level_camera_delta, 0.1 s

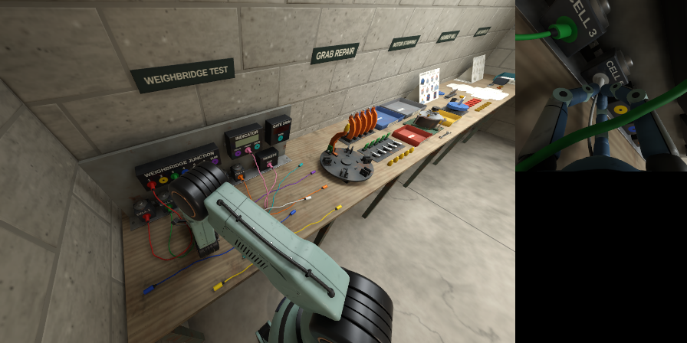R -316 673 485, -51 16 84, 70 -48 52, 4, tips 0 -11 146, 7 4 145, -9 7 146. Base. Camera 1567, 0 69 72, 100 0 0

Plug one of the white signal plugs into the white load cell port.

R500500499500500500517t500491501i509505502m493502500 B500500500
